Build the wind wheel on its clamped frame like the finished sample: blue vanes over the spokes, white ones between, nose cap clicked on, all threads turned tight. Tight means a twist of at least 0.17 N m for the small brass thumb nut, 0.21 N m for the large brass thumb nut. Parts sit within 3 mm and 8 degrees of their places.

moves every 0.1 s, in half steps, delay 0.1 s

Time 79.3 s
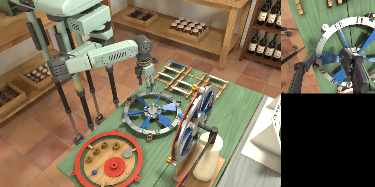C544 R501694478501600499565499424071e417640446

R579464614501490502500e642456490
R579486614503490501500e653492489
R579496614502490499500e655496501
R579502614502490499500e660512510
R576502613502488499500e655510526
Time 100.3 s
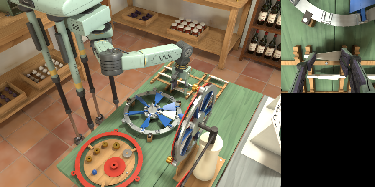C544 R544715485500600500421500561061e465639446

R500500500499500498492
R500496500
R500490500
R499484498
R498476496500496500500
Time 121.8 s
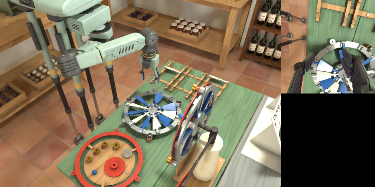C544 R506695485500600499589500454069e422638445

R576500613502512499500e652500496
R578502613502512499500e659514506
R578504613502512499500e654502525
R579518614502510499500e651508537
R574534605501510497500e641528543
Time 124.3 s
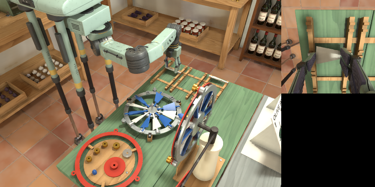C544 R538715532500600500580500439062e491645456

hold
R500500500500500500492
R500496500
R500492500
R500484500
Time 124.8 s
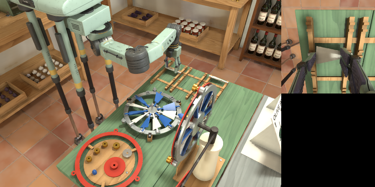C544 R538715532500600500580500439061e491645456

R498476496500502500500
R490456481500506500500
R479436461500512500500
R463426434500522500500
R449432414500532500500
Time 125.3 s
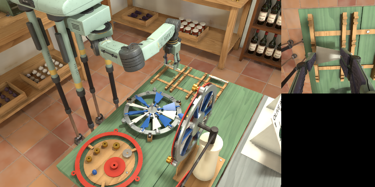C544 R536704527501600500576500435061e485641454

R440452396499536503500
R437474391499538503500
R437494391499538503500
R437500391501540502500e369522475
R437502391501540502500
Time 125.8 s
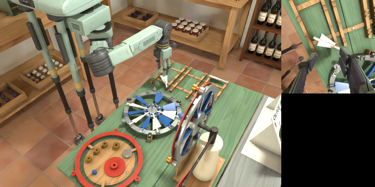C544 R519696498501600501548500412054e447639443

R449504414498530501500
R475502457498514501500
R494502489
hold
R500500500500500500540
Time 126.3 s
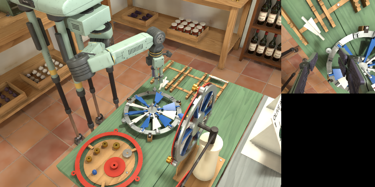C544 R512696487500600501535500406054e433641442

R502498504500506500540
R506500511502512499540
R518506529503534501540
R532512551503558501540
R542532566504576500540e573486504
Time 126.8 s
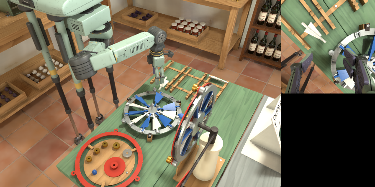C544 R515697491501600502519502402082e436640442

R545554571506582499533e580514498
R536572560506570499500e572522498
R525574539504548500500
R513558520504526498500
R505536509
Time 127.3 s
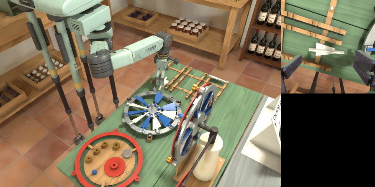C544 R524712505501600505463505407120e454639443

R501514502
R500504500
hold
hold
R499504498502502499500
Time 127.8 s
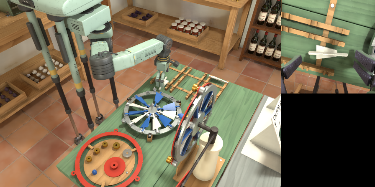C544 R524715505503600505462506408120e455641443

R499510498504502498500
R499518498504502498500
R500522500
R501526502
R501524502
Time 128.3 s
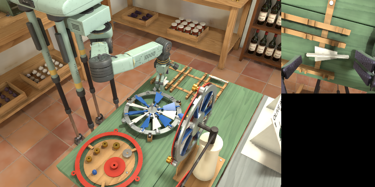C544 R524719505504600507460508408120e454644442

R501522502
R501518502
R501514502
R500508500
R500506500
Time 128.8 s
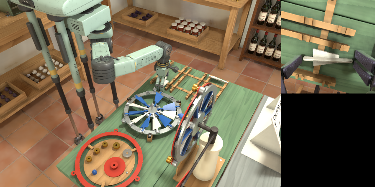C544 R524723505504600507460508408120e456646442

R500504500500500500486
hold
hold
hold
hold
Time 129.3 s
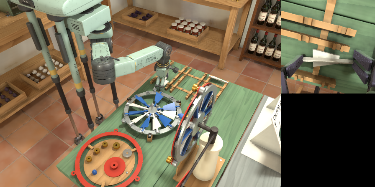C544 R524724505504600507460508408114e456646442

hold
hold
R500496500
R500490500
R500488500
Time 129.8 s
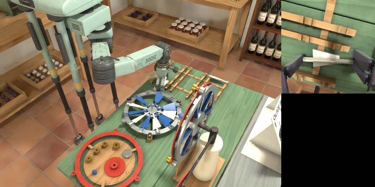C544 R524723505504600507460508408114e456646442

R500486500
R500474500
R500460500
R503450501499498498500
R505448502498494496500
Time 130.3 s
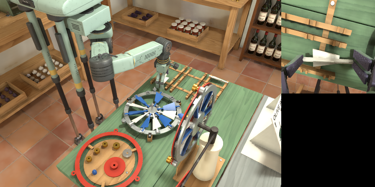C544 R524715505504600507461508408114e454642442

R515458503496486493500
R525472505493478488500
R536486508492468481500
R543494509491460475500
R548498509491456471500
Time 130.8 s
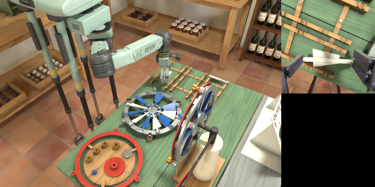C544 R530708507514599504480506402114e455640443

R550500509492456468500
R550500509496454468500
R550498509499454469500
R549498508503454467500
R549500508505456468500
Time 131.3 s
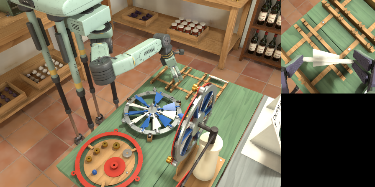C544 R543708509537592510521502402114e455647441

R549500508508454468500
R549500508509454470500
R548498509512456471500
R548500509514456472500
R548504509517456473500
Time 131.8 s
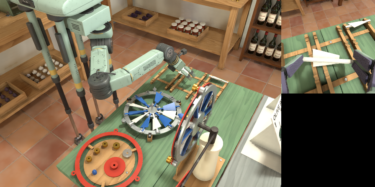C544 R557708511552577538561498421114e450668438

R547508507518458474500
R538512507516466480500
R530516505512472484500
R518516504509482491500
R510514502504492495500
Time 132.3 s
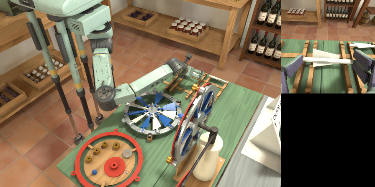C544 R565711513549562561580495441114e453686441

R503508501
R500504500
hold
hold
hold
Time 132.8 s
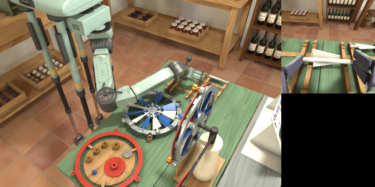C544 R566712513548561563581495442114e453689441

Re501488497
Re501464493
R500500500e499444489
Re499434489
Re500432491
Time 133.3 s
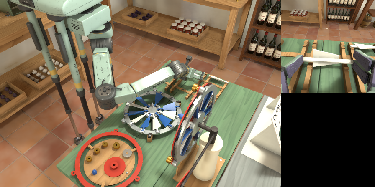C544 R566712513548561563581495442114e453683440

Re503452496
hold
hold
hold
hold
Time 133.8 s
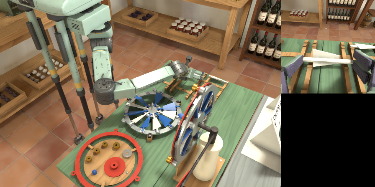C544 R566713513548561563581495442114e453673439

R502508499500498500500
R504516498
R504522498
R502522499
R500518500
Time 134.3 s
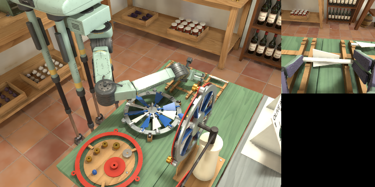C544 R567716513548561563582495443114e454676439

R500514500
R500510500
R500510500
R500510500
R500506500
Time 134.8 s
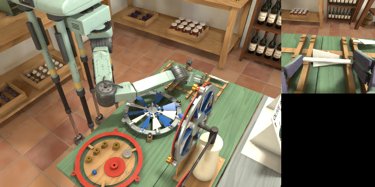C544 R567719513548561563582495443114e454677439

R500504500
R500504500500500500510
R500504500498500501505
hold
hold
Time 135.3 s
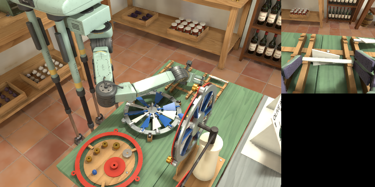C544 R567720513547562563582495443119e454677439

hold
hold
R500496500
R500490500
R500486500
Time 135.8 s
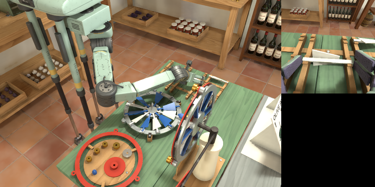C544 R567719513547562563582495443119e454677439

R500484500
R500470500
R498458501
R500452500498500501500
R501458502493500504460
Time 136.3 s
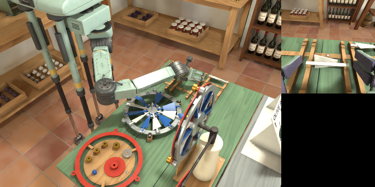C544 R566712513547562563582495443119e454674439

R505474504487500509460
R507488505479502516460
R508498507475502520460
R508500507471502522466
R510500506471502522500
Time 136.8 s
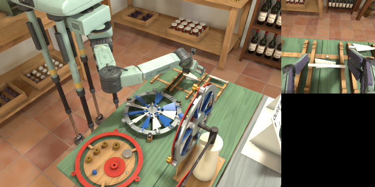C544 R568708514538578549582496443087e465654442

R510500506469504523500
R508500507469504523500
R508500507469502523500
R510500506470502525500e567458550
R510500506470502525500e569478549
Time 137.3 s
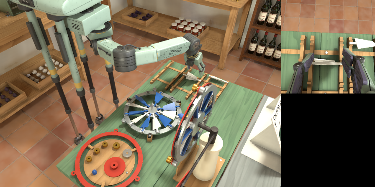C544 R570708516520595525581498442071e482637453

R508502507471504522500e567496546
R508502507473502521500e566504544
R508504507475502520500e559504543
R507504505479502516500e552510538
R504504503485502510500e532514522
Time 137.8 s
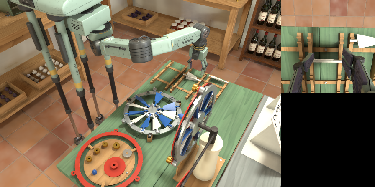C544 R572708517504600504580500440071e495637462

R501502502
R500502500496500502500
hold
hold
R500508500
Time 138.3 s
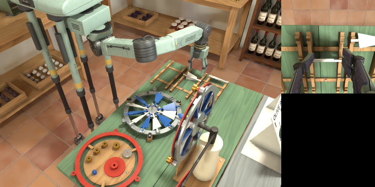C544 R573709517500600499580499440071e499639465

R499516498502500499500
R499524498
R498524496
R499520498
R499512498
